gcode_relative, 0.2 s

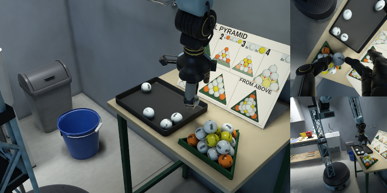R 396 -466 169, 17 7 -98, 92 33 18, 37, tips 0 -31 176, 30 95 176, 0 28 178, -30 95 176. Camera -353 -852 736, 66 51 -56, 59 -80 -3

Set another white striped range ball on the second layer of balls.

G91 G1 X-9.1 Y-32.3 Z-0.3 A-0.2 B0.6 C0.0 S21.6
